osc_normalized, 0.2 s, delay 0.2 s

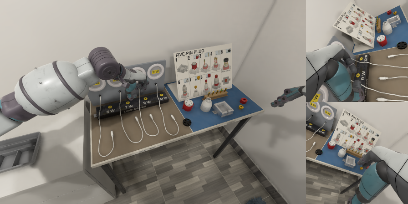R 428 -477 281, 0 0 -100, 100 0 0, 119, tips 21 -14 152, 30 130 154, 6 130 155. L 706 24 172, 5 1 -100, -70 72 -3, 12, tips 25 -35 132, 26 -80 134, 8 -54 91. Base. Head -5 46. Camera 211 -7 624, 69 -6 -72, -9 -100 0

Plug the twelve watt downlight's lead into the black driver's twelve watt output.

[0.000, 0.000, 0.000, 0.000, 0.000, 0.000, -1.00, 0.000, 0.000, 0.000, 0.000, 0.000, 0.000, 0.000, 0.000, 0.000, -0.008, 0.032, -0.103, 0.003, 0.002, -0.162, 0.74, 0.000, 0.000, 0.000, 0.000, 0.000, 0.000, 0.000, 0.000, 0.000, 0.000, 0.000, 0.000, 0.000, 0.000]
